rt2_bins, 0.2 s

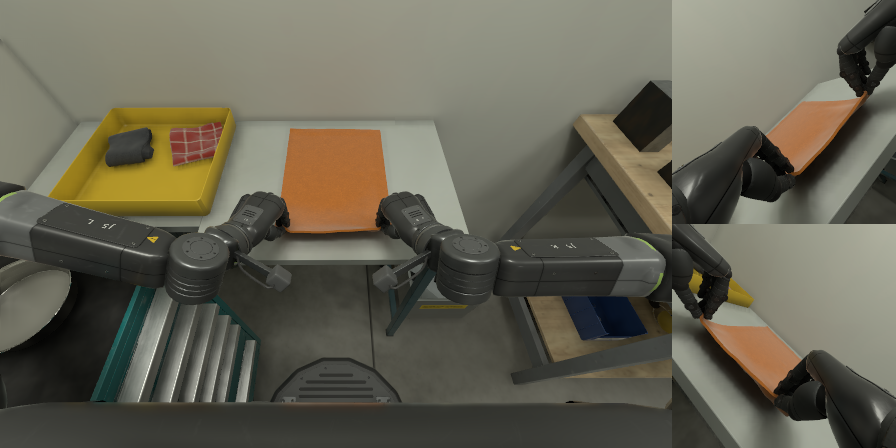R 389 -94 60, 38 14 -91, 86 31 41, 0, tips 14 41 125, 21 51 126, 4 50 125, -13 47 122, -28 49 109. L 388 106 61, 38 -14 -91, -86 31 -40, 0, tips 15 -37 125, 20 -50 126, 5 -47 125, -12 -47 122, -28 -49 109. Base. Head 0 55. Camera 71 0 533, 56 0 -83, 0 -100 0

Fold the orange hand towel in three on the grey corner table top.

0 112 128 116 128 128 128 254 128 128 128 128 128 128 128 128 128 128 128 128 128 128 128 112 128 116 128 128 128 255 128 128 128 128 128 128 128 128 128 128 128 128 128 128 128 128 128 128 128 128
